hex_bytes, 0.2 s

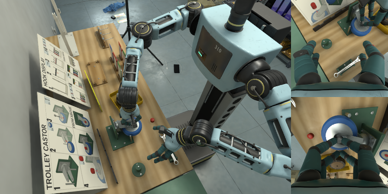R -69 768 418, -3 100 8, -94 0 -33, 8, tips 19 -12 130, 19 12 130, -19 7 128, -19 -5 128. L 48 709 273, -63 77 13, 20 0 98, 112, tips 19 64 131, 19 -64 131, -19 -64 131, -19 64 131. Base. Camera 1672, 0 81 59, 100 -1 0

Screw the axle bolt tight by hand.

8197A97FD881805D90FFF800800800800800800800800800800800800800800800800800800000800800800800800800800800800800800800800800800
